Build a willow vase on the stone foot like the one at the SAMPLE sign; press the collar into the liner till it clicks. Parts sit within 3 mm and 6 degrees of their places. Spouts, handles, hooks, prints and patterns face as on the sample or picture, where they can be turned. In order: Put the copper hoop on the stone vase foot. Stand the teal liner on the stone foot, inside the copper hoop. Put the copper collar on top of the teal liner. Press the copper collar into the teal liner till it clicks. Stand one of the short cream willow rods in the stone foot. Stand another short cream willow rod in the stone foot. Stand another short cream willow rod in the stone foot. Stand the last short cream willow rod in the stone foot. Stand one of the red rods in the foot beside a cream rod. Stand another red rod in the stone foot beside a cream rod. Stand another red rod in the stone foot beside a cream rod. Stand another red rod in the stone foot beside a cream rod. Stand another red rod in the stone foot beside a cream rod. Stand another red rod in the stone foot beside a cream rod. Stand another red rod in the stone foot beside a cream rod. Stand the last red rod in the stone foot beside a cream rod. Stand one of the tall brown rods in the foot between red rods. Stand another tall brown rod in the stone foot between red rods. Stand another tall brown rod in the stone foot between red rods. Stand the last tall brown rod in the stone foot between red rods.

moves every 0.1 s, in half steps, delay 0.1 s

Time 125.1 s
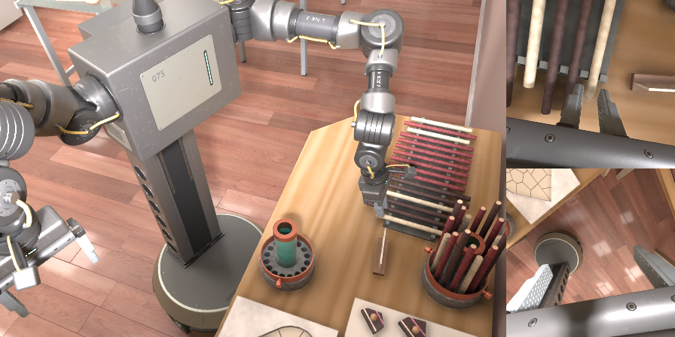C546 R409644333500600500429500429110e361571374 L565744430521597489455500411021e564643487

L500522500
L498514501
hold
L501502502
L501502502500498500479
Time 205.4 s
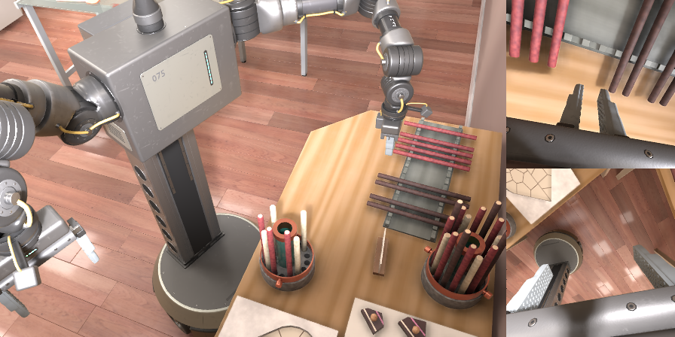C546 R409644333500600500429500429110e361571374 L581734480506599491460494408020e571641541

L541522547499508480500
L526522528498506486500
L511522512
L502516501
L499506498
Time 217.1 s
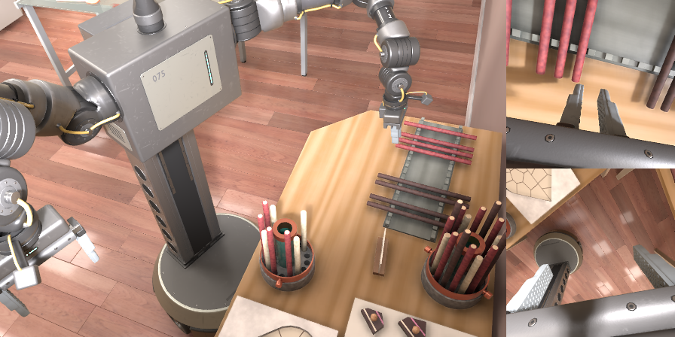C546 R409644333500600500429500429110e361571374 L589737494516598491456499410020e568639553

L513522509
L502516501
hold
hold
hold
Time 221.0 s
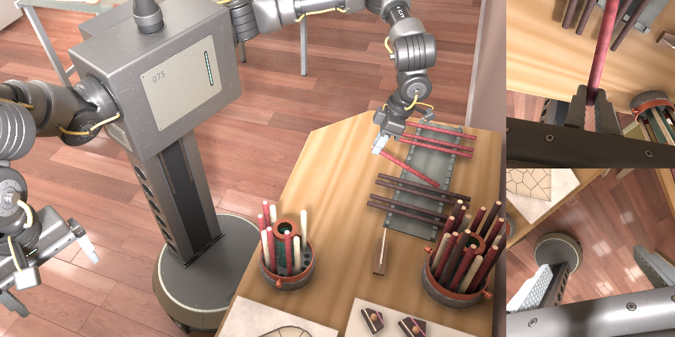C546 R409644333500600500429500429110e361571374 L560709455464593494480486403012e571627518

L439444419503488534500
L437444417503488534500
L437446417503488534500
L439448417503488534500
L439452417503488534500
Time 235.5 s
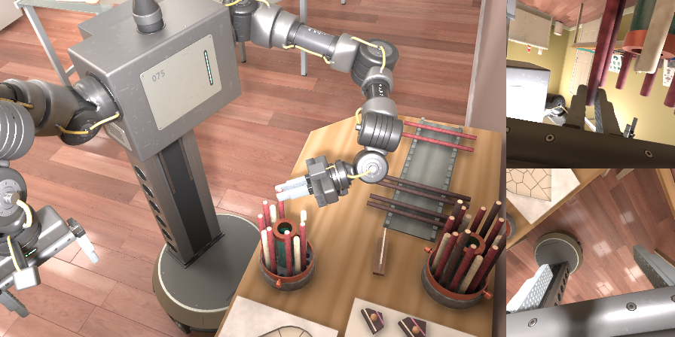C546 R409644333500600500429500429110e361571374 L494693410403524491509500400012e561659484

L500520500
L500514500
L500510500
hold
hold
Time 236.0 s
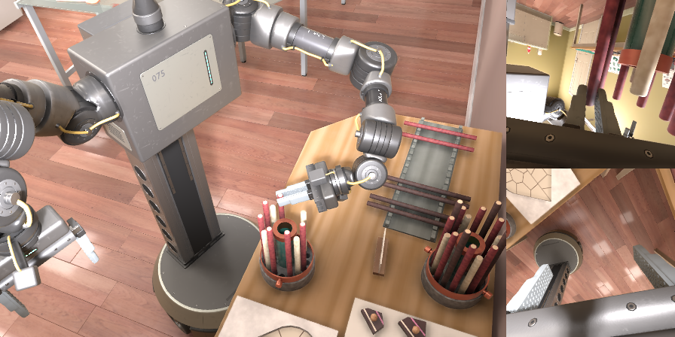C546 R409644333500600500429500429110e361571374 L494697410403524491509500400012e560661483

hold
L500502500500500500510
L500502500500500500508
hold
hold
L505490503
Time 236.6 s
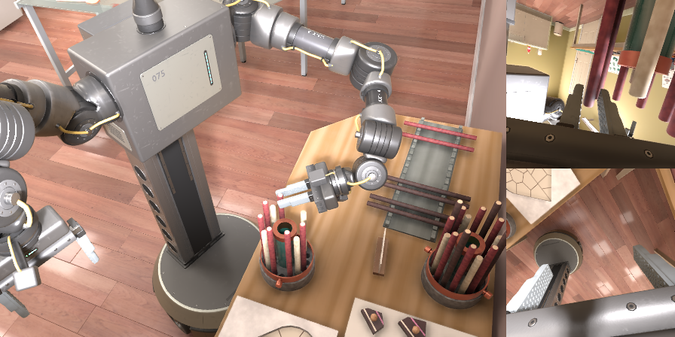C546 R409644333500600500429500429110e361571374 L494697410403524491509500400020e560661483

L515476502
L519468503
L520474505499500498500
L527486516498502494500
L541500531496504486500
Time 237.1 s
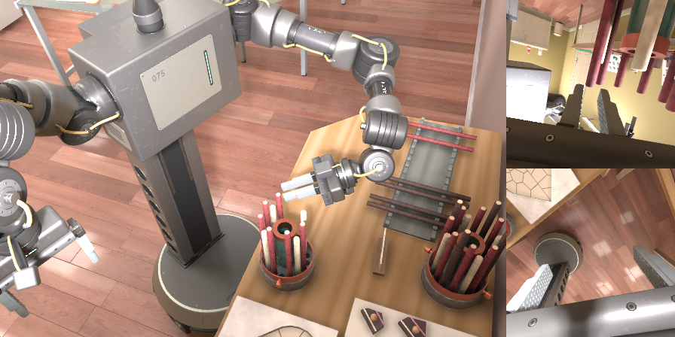C546 R409644333500600500429500429110e361571374 L498692411404525491509500400020e562658485

L556514547496506478500
L571526564494508470500
L578536575493510467500
L579540579495512464500
L577542579495512464500e510434539
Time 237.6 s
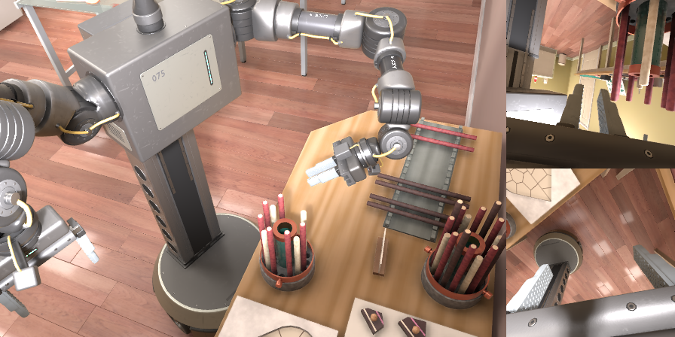C546 R409644333500600500429500429110e361571374 L515698426412547496502493400020e567644493

L579542579495510464500
L577540579495510464500
L577540581494510462500
L578542583492510463500
L577540581493512465500
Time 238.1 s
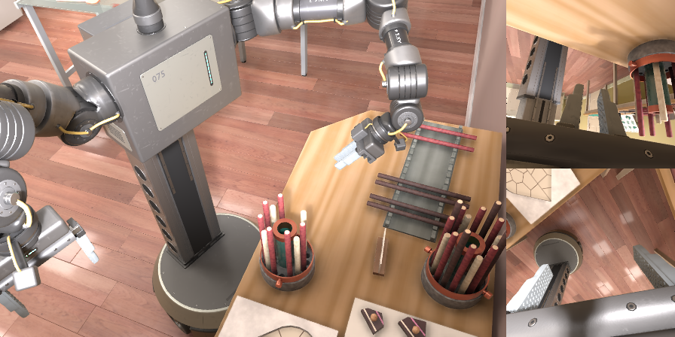C546 R409644333500600500429500429110e361571374 L536709448432573499490489401020e570631505

L577540581495512464500
L576538577495510464500
L578540577495510464500
L578540577495510464500e503508567
L579540579495510464500e502522580
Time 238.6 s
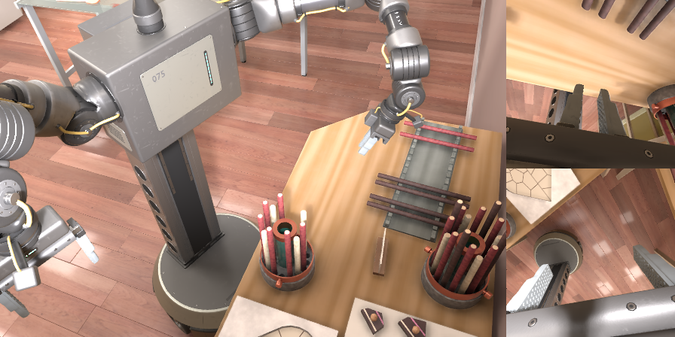C546 R409644333500600500429500429110e361571374 L557720469458591500476489404020e571626522

L578538577493510465500
L580538578493510465500
L580536576493510465500e491528583
L578534575495510464500
L580532576494508462500
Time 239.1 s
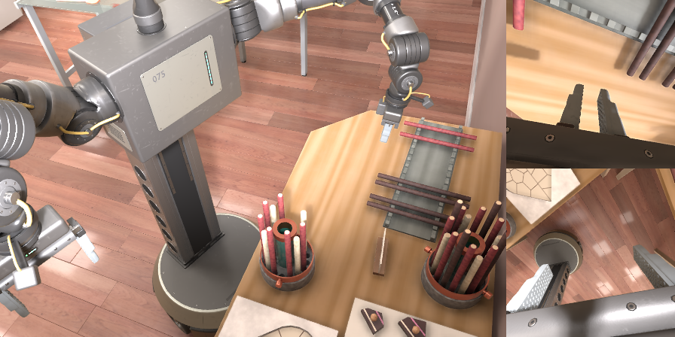C546 R409644333500600500429500429110e361571374 L578730490489599496464492407020e570633543

L579530574493508465500e477532585
L574526569493508467500
L561524558495508472500
L544522542496506478500
L527522526498502486500
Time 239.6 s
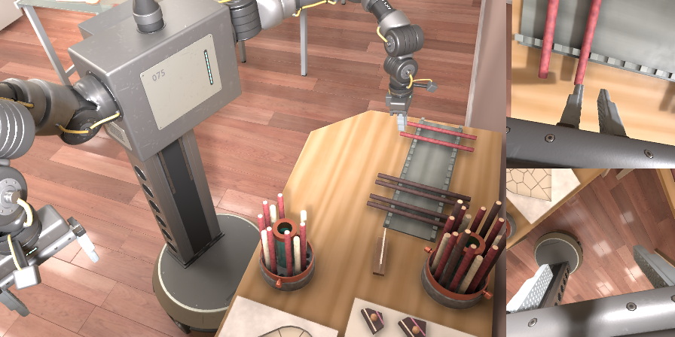C546 R409644333500600500429500429110e361571374 L597737508517598490456499410020e565640563

L513520511498500494500
L504516501
hold
hold
hold
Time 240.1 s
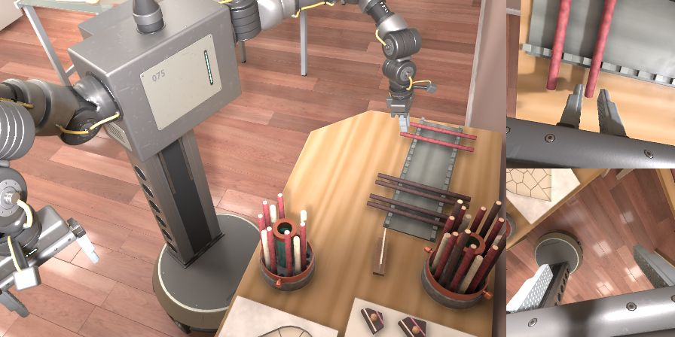C546 R409644333500600500429500429110e361571374 L600741510521597489455500411020e563642566

hold
L499514498
L499528498499502498500
L498534501
L500530500500500500500
L501522502
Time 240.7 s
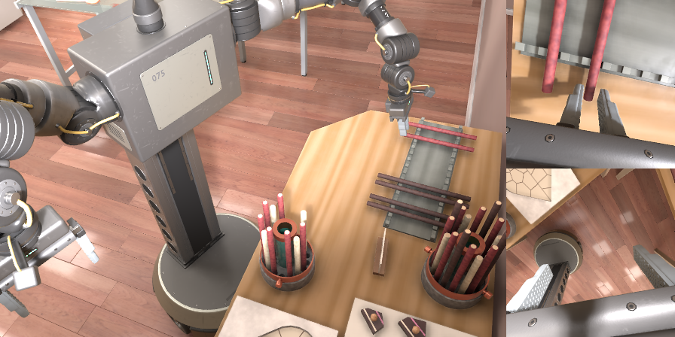C546 R409644333500600500429500429110e361571374 L600746510522597489454500411020e564644564

L498514501
L498508501
hold
hold
L500500500500500500479
hold
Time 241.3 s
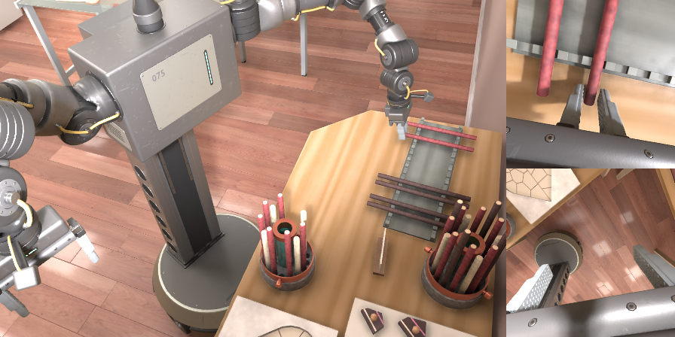C546 R409644333500600500429500429110e361571374 L600750510522597489455500411020e565645563

hold
hold
hold
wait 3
L500480500
L498462499
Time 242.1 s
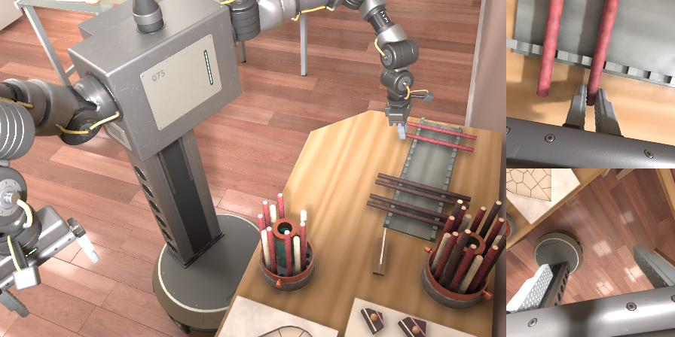C546 R409644333500600500429500429110e361571374 L600750510522597489455500411012e565645563

L491452490501498504500
L480452478503498510500
L461446461505496517500
Re501500502 L445438442504492524500e518466452
L437436432506492530500
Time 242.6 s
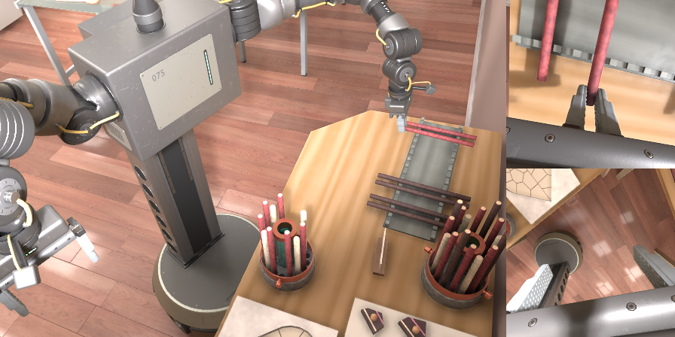C546 R409644333500600500429500429110e361571374 L595738505515598491456498410012e565641562

L432438429507492533500
L429440428507492533500
L429442428507490533500
L427444426507490535500e513462422
L426448424507490535500e508456421
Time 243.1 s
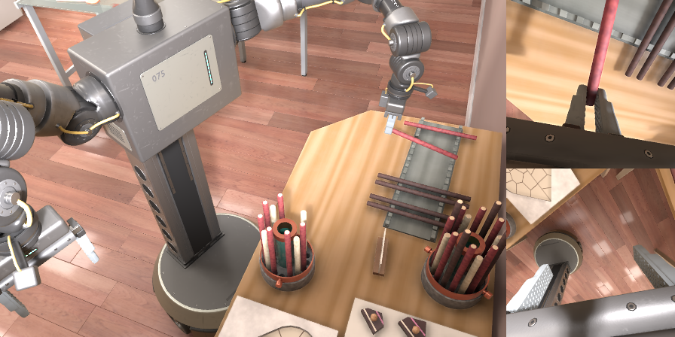C546 R409644333500600500429500429110e361571374 L577721487488599496465492407012e570632545

L426448422507490535500e504464422
L424446423506490538500e500468421
L426448424505490536500e497476426
L428452422505490536500
L423454421506490538500
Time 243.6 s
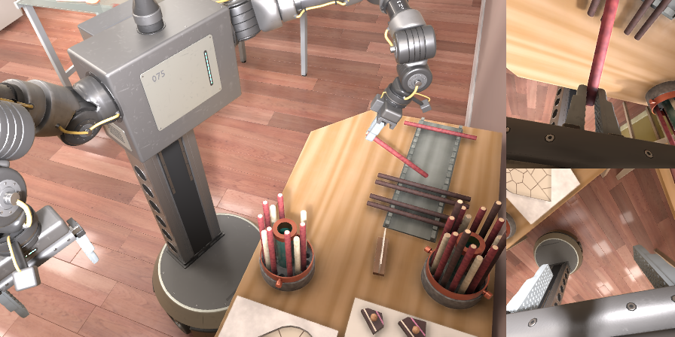C546 R409644332500600500429500429110e361571374 L558707467457590500477489403012e571623524

L425454420506490538500
L425456420508490537500
L425458420506490538500
L425460420505490536500
L428460422505490536500
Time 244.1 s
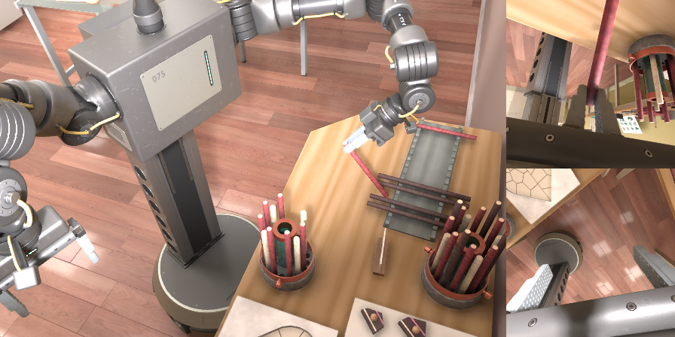C546 R409644333500600500429500429110e361571374 L537695445429571500490490401012e569627506

L430462421506488538500
L433464425506488538500
L433464425506490538500
L436464428505490536500
L441470433506490531500
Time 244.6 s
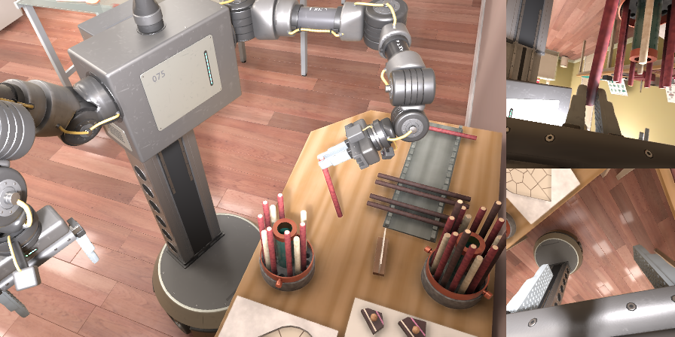C546 R409644333500600500429500429110e361571374 L518685425410543496502495400012e566639492

L449478441505490526500
L458492451503494518500
L469506461
L478510471501498502500
L485508481
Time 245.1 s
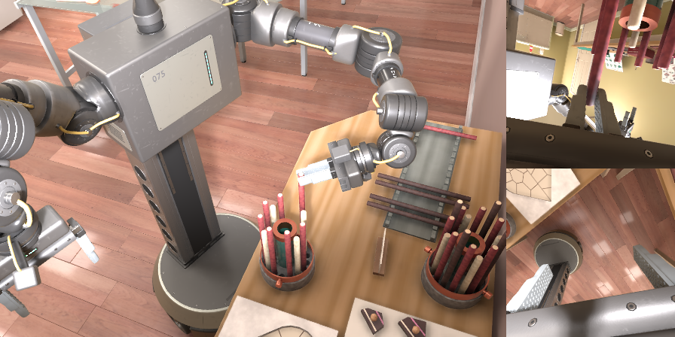C546 R409644333500600500429500429110e361571374 L506681410403525492508500400012e561651482

L492504492
L498502499
hold
hold
L500512500
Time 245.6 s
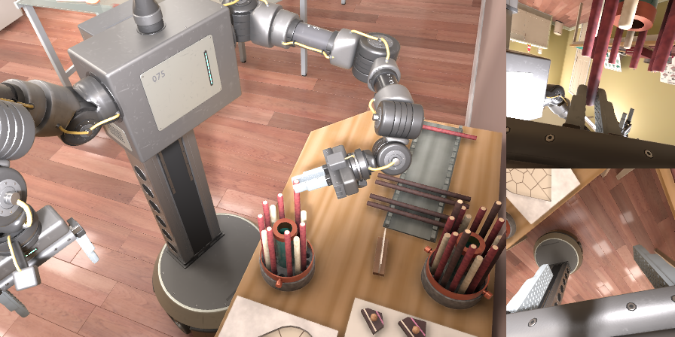C546 R409644333500600500429500429110e361571374 L503682407403525491509500400012e560652480

L500524500501500502500
L500528500
L501526502
L501520502
L500516500
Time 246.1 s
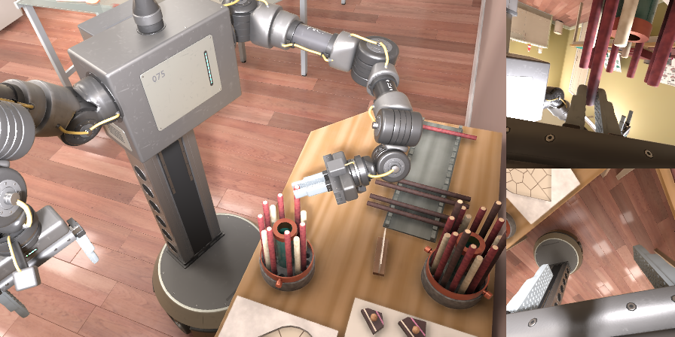C546 R409644333500600500429500429110e361571374 L503688407403524491509501400012e559655479

L499514498
L500516500
L500520500
L500524500
L501522502
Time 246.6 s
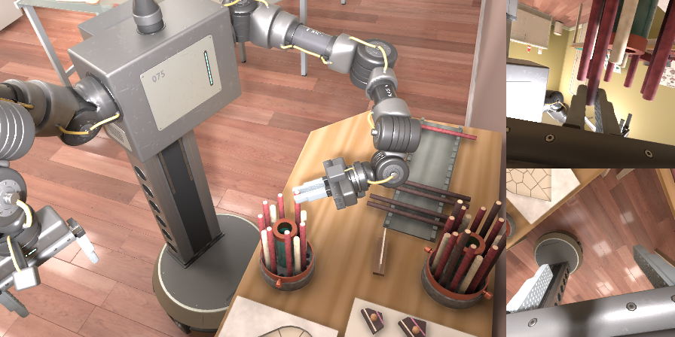C546 R409644333500600500429500429110e361571374 L504692407403524491509500400012e559656478

L501520502
L500516500
L498510501
L498504501
L500502500
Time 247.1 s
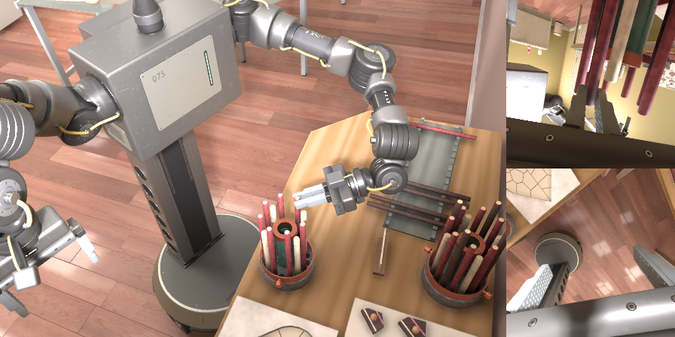C546 R409644333500600500429500429110e361571374 L503697407403524491509500400012e558658477

hold
hold
L500502500500500500510
L500502500500500500508
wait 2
L501496502
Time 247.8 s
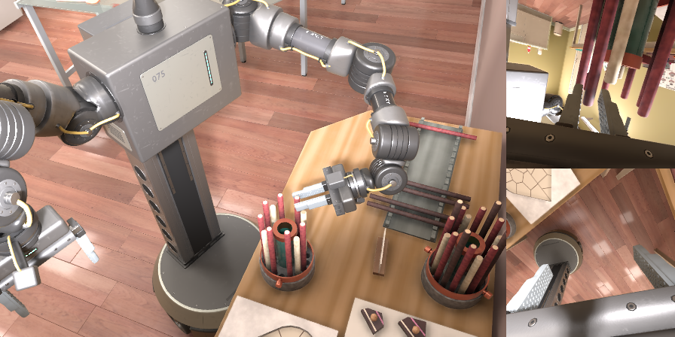C546 R409644333500600500429500429110e361571374 L504697407403524491509501400020e558658477

L509482502
L519470503
L522470505499500498500
L521480509499502496500
L529492523498504492500
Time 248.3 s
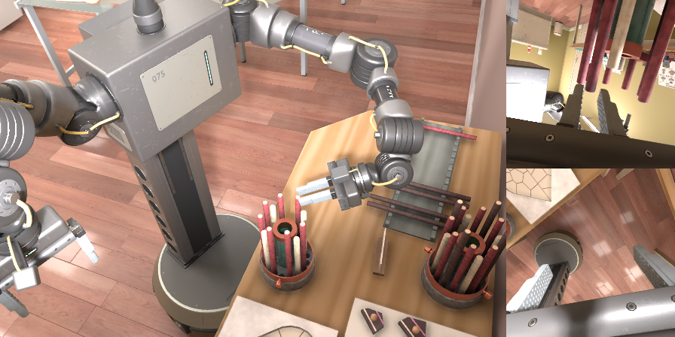C546 R409644333500600500429500429110e361571374 L506693408403524491509500400020e559655478

L542502541496504485500
L558516563496506476500
L568526579494508470500
L570532585494510469500
L570534585494510469500
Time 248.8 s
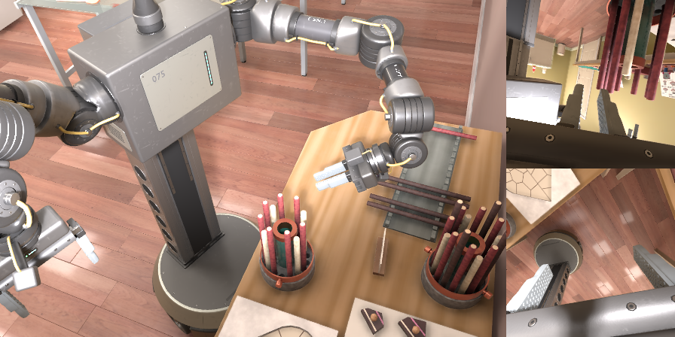C546 R409644333500600500429500429110e361571374 L519695420408540494504496400020e564644487

L569536583496510468500e520446551
L567536584495510466500
L568534586493510467500
L568534587493510467500
L570536587495510466500
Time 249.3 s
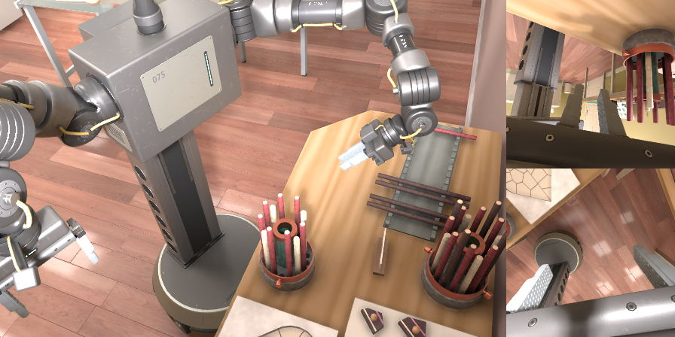C546 R409644332500600500429500429110e361571375 L538704443424565499493490401020e569631502

L568536586495510466500
L568536586495510466500
L567534584494508469500
L569536583494508469500
L572536585495510466500e502508572
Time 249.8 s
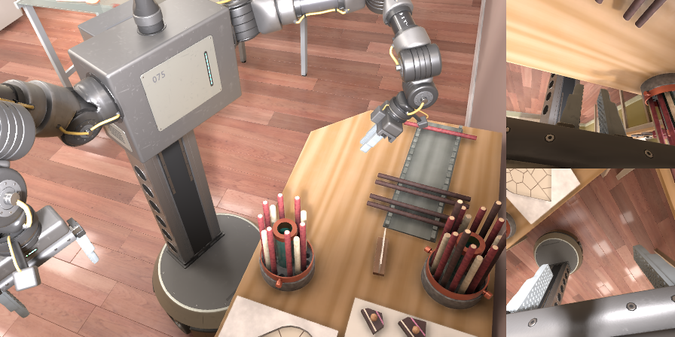C546 R409644333500600500429500429110e361571375 L557714466447585500482488402020e571626520

L572538585495510466500e499508577
L569538581494508469500e496516578
L569538581494508469500e493526583
L571536581495510466500
L571538583495510466500e485530585
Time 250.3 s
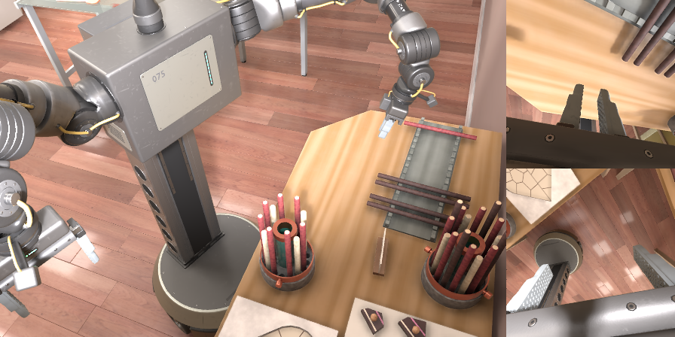C546 R409644333500600500429500429110e361571374 L576724488474596498470489405020e571630541

L571536581493508467500
L573534582493508467500
L571530581493508467500e470532582
L567528575496508468500
L561526569496508470500
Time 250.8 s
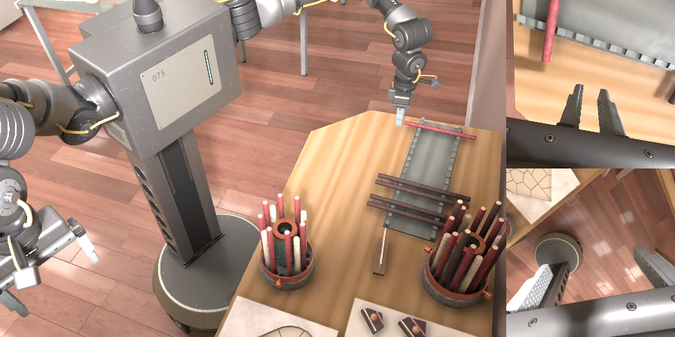C546 R409644333500600500429500429110e361571374 L595733510504600493460495409020e565637563

L547522552496506476500
L532522537496504485500
L517520518498502492500
L505518505
L499512498499500498500
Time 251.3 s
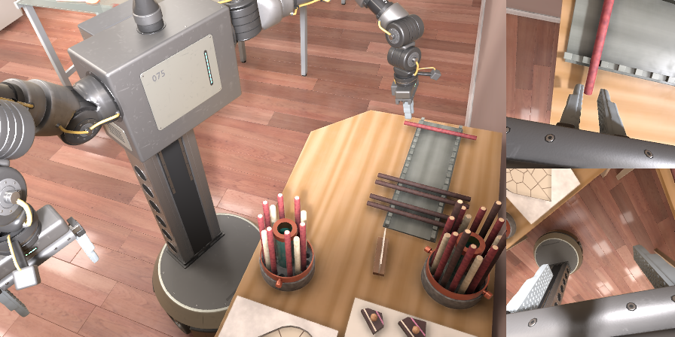C546 R409644333500600500429500429110e361571374 L606740523521597489455500411020e559642573

hold
hold
hold
L500514500
L502528499
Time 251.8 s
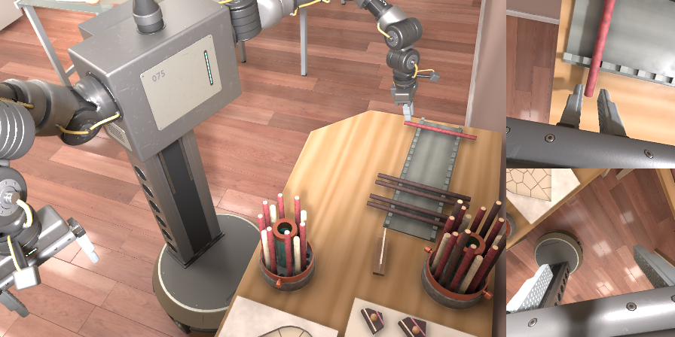C546 R409644333500600500429500429110e361571374 L606741523522597489455500411020e560642573

L502534499
L500530500
L498522501
L498514501
L500506500
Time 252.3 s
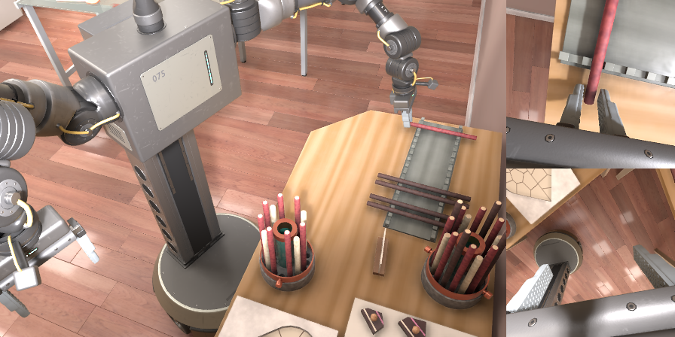C546 R409644333500600500429500429110e361571374 L606749523522597489455500411020e561645570

L500502500
hold
L500500500500500500479
hold
hold
hold
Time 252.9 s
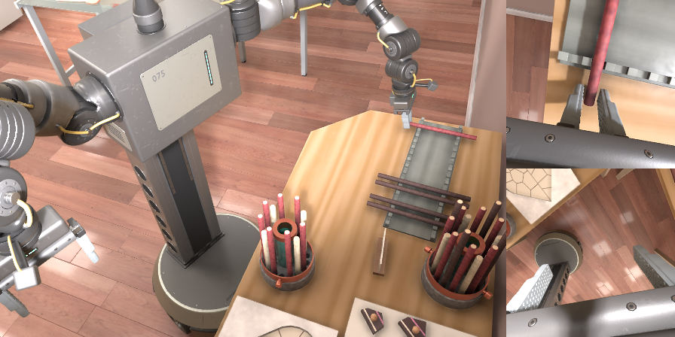C546 R409644333500600500429500429110e361571374 L606750523522597489455500411014e561645570

hold
hold
L500482500
L498464499
L492456492501500504500
L482456480500498508500
